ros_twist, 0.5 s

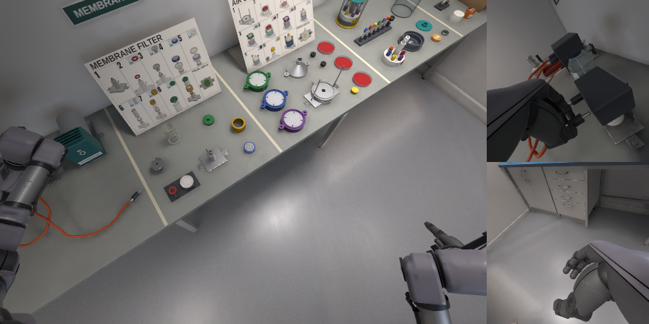R 395 -468 207, 70 3 -71, -39 -82 -41, 45, tips 15 17 124, 23 77 126, 5 77 125, -11 40 66, -27 38 59. L 272 748 122, -2 11 -99, 74 -66 -9, 8, tips 15 -35 124, 22 -59 126, 5 -57 124, -12 -43 56, -28 -41 51. Base. Camera 217 14 827, 38 9 -92, 24 -97 0

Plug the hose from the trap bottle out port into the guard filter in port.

right_twist: {linear: {x: 0.000, y: 0.000, z: 0.000}, angular: {x: 0.00, y: 0.00, z: 0.00}}
right_gripper: {position: 0.045}
right_thumb: {thumb_x: 0.000, thumb_y: 0.000, thumb_z: 0.000}
right_index: {index_x: 0.000, index_y: 0.000, index_z: 0.000}
right_middle: {middle_x: 0.000, middle_y: 0.000, middle_z: 0.000}
right_ring: {ring_x: 0.000, ring_y: 0.000, ring_z: 0.000}
right_little: {little_x: 0.000, little_y: 0.000, little_z: 0.000}
left_twist: {linear: {x: 0.012, y: 0.013, z: -0.001}, angular: {x: 0.00, y: 0.00, z: 0.00}}
left_gripper: {position: 0.000}
left_thumb: {thumb_x: 0.000, thumb_y: 0.000, thumb_z: 0.000}
left_index: {index_x: 0.000, index_y: 0.000, index_z: 0.000}
left_middle: {middle_x: 0.000, middle_y: 0.000, middle_z: 0.000}
left_ring: {ring_x: 0.000, ring_y: 0.000, ring_z: 0.000}
left_little: {little_x: 0.000, little_y: 0.000, little_z: 0.000}
cmd_vel: {linear: {x: 0.000, y: 0.000}, angular: {z: 0.000}}
